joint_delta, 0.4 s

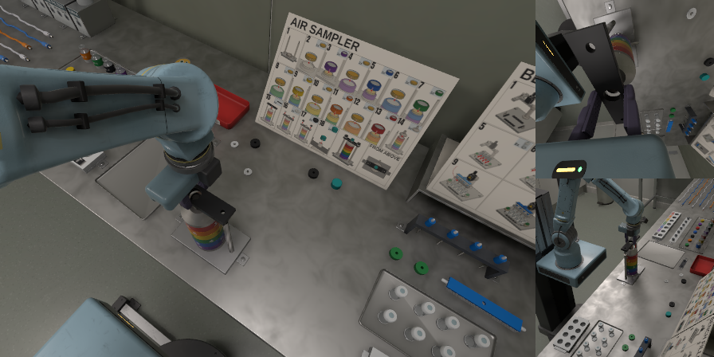R joints -14 11 1 119 -16 59 88, 437 95 226, 0 0 -100, 100 1 0, 33. Torso joints 552. Base. Camera 285 -125 664, 45 26 -86, 55 -83 4

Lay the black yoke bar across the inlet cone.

R499516499518512459513490 B500500500
